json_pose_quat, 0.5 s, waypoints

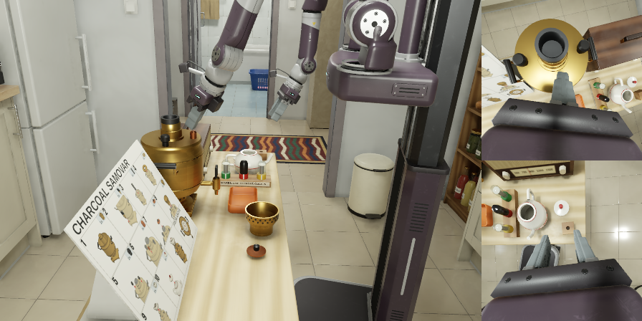R 343 -259 185, 47 17 -87, 35 -94 0, 46. L 507 197 273, 49 -12 -86, -23 -97 0, 0. Base. Camera 122 1208 608, 21 -90 -38, -97 -24 2
{"right": {"position": [0.343, -0.259, 0.185], "rotation": [0.044, -0.951, -0.170, -0.253], "gripper": 0.046}, "left": {"position": [0.507, 0.197, 0.273], "rotation": [0.031, 0.958, -0.112, 0.262], "gripper": 0.000}, "base": [0.000, 0.000, 0.000]}

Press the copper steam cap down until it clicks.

{"right": {"position": [0.342, -0.259, 0.185]}, "left": {"position": [0.507, 0.197, 0.258], "rotation": [0.031, 0.957, -0.111, 0.265]}}
